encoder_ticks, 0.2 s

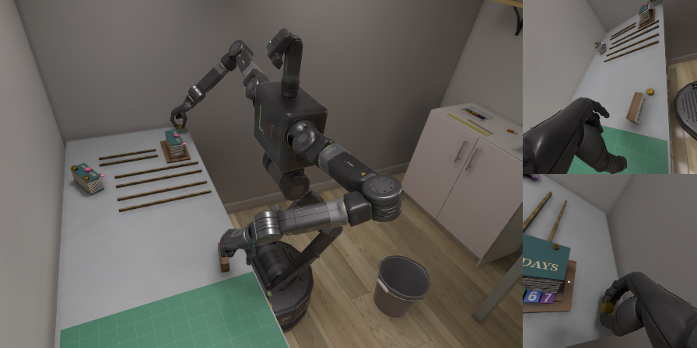R joints 33 105 -77 97 50 -16 65, 293 -640 870, 0 0 -100, 87 -50 0, 17, tips 15 30 124, 24 61 125, 6 63 125, -10 43 56, -22 42 51. L joints 43 100 -59 118 115 -42 -44, 327 377 968, 0 0 -100, -64 77 0, 52, tips 15 -1 124, 15 -93 125, 6 -44 74, -9 -40 66, -21 -39 60. Torso joints 337. Base. Camera 567 1019 1811, -34 -72 -61, -92 39 6
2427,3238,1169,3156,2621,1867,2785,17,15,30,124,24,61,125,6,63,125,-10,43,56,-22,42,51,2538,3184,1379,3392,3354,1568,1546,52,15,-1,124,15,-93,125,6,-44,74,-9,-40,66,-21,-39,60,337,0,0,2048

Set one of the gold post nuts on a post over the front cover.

2357,3263,1231,3161,2722,1905,2676,2,16,42,121,23,56,123,6,57,123,-10,43,56,-21,42,51,2538,3185,1379,3392,3354,1568,1546,52,15,0,124,15,-93,125,6,-44,74,-9,-40,66,-21,-39,60,337,0,0,2048
